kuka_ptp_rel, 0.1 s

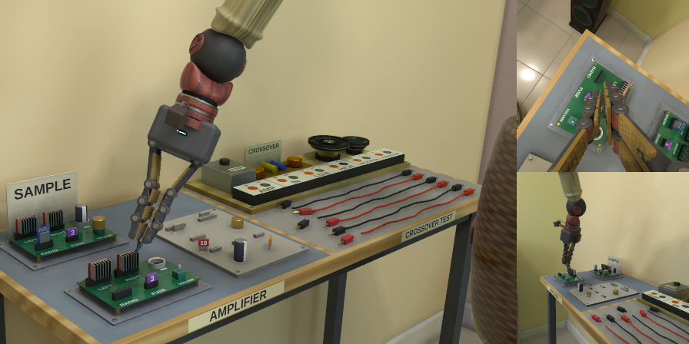R joints -17 27 48 74 62 24 37, 638 285 106, 18 43 -89, 94 18 28, 4. Torso joints 391. Camera 131 1127 509, 35 -89 -30, -92 -39 6

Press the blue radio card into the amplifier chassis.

PTP_REL {A1 0.16, A2 0.00, A3 2.06, A4 -1.18, A5 7.52, A6 2.28, A7 0.93}
GRIP(0.0)
